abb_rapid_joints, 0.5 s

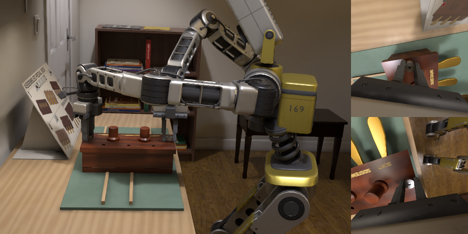R joints 129 -15 -122 91 -43 56 157, 333 113 114, 0 0 -100, -97 -23 0, 23. L joints 95 23 -96 54 96 -89 -156, 589 190 113, 0 0 -100, -11 -99 0, 23. Torso joints 348. Base. Camera 27 1531 614, 19 -94 -28, -98 -21 5
T_ROB_R: MoveAbsJ [129.3,-15.3,-121.8,91.0,-43.4,56.1,156.7], vmax, fine, tool0;
T_ROB_R: g_MoveTo 23.1;
T_ROB_L: MoveAbsJ [94.9,23.2,-96.1,54.3,96.2,-89.0,-155.7], vmax, fine, tool0;
T_ROB_L: g_MoveTo 23.0;
Set_torso [347.6];
Set_base [0.0,0.0,0.0];

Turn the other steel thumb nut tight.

T_ROB_R: MoveAbsJ [123.0,-11.9,-116.2,91.1,-53.3,61.3,120.8], vmax, fine, tool0;
T_ROB_R: g_MoveTo 35.1;
T_ROB_L: MoveAbsJ [95.2,23.2,-96.7,54.5,96.5,-88.7,-114.6], vmax, fine, tool0;
T_ROB_L: g_MoveTo 36.6;
